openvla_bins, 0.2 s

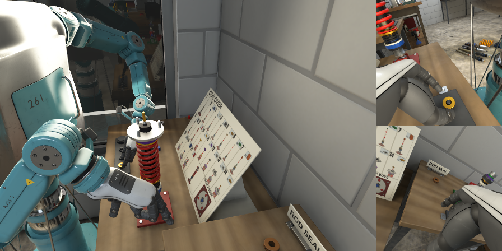R -94 183 492, 2 78 62, 99 8 -14, 72, tips 15 -12 123, 16 105 124, 6 44 74. L -245 131 926, -46 82 34, -28 -49 83, 24, tips 15 -20 124, 15 -74 126, 7 -44 74. Base. Camera 1329, 0 -86 -51

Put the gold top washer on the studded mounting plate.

128 128 128 128 128 128 190 128 128 128 128 128 128 128 128 128 124 136 132 128 128 128 65 128 128 128 128 128 128 128 128 128 128 128 128
